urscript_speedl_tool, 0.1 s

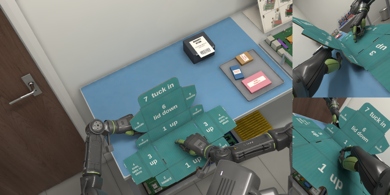R -4 1389 638, -28 92 27, -64 -39 66, 0, tips 33 78 95, 29 100 124, 5 40 64, -10 37 59, -22 38 55. L -205 1359 715, 34 93 12, -87 37 -33, 0, tips 31 -83 89, 31 -142 99, 5 -40 64, -10 -38 59, -21 -38 54. Base. Camera 2231, -11 83 55, 99 13 0

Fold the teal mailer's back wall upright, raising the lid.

speedl(in_tool([0.002, 0.000, 0.004, 0.00, 0.00, 0.00]), a=5) # right
rq_move(255) # right
set_thumb([0.000, 0.000, 0.000]) # right
set_index([0.000, 0.000, 0.000]) # right
set_middle([0.000, 0.000, 0.000]) # right
set_ring([0.000, 0.000, 0.000]) # right
set_little([0.000, 0.000, 0.000]) # right
speedl(in_tool([0.000, 0.000, 0.000, 0.00, 0.00, 0.00]), a=5) # left
rq_move(255) # left
set_thumb([0.000, 0.000, 0.000]) # left
set_index([-0.041, -0.008, -0.011]) # left
set_middle([0.000, 0.000, 0.000]) # left
set_ring([0.000, 0.000, 0.000]) # left
set_little([0.000, 0.000, 0.000]) # left
set_base([0.000, 0.000, 0.00])
